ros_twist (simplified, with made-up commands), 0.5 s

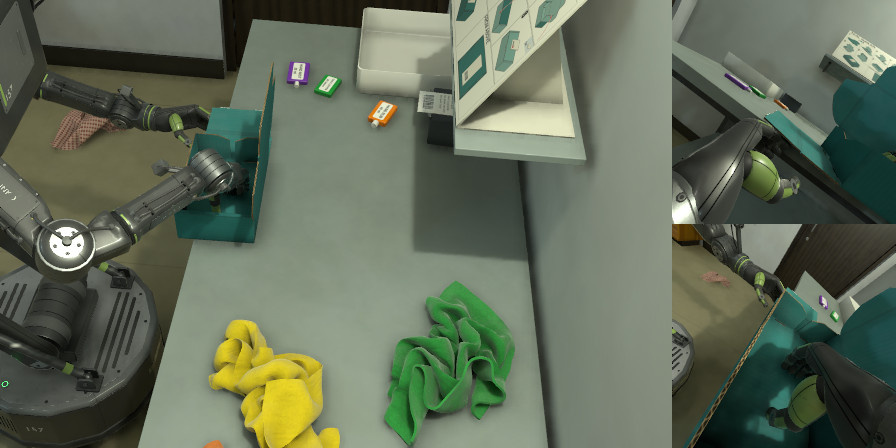R 480 -40 817, 1 0 -100, 7 100 0, 62, tips 15 10 124, 21 86 125, 3 86 125, -13 86 121, -27 88 109. L 399 194 780, 68 -71 -18, -73 -65 -23, 42, tips 15 -18 124, 21 -75 126, 4 -75 125, -12 -76 122, -27 -78 109. Base. Camera 746 -1184 2028, -2 68 -74, 100 7 4

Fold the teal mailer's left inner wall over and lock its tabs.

right_twist: {linear: {x: 0.000, y: 0.000, z: 0.000}, angular: {x: 0.00, y: 0.00, z: 0.00}}
right_gripper: {position: 0.062}
right_thumb: {thumb_x: 0.000, thumb_y: 0.000, thumb_z: 0.000}
right_index: {index_x: 0.000, index_y: 0.000, index_z: 0.000}
right_middle: {middle_x: 0.000, middle_y: 0.000, middle_z: 0.000}
right_ring: {ring_x: 0.000, ring_y: 0.000, ring_z: 0.000}
right_little: {little_x: 0.000, little_y: 0.000, little_z: 0.000}
left_twist: {linear: {x: 0.015, y: 0.021, z: 0.075}, angular: {x: 0.45, y: -0.55, z: 0.07}}
left_gripper: {position: 0.042}
left_thumb: {thumb_x: 0.000, thumb_y: 0.000, thumb_z: 0.000}
left_index: {index_x: 0.000, index_y: 0.000, index_z: 0.000}
left_middle: {middle_x: 0.000, middle_y: 0.000, middle_z: 0.000}
left_ring: {ring_x: 0.000, ring_y: 0.000, ring_z: 0.000}
left_little: {little_x: 0.000, little_y: 0.000, little_z: 0.000}
cmd_vel: {linear: {x: 0.000, y: 0.000}, angular: {z: 0.000}}
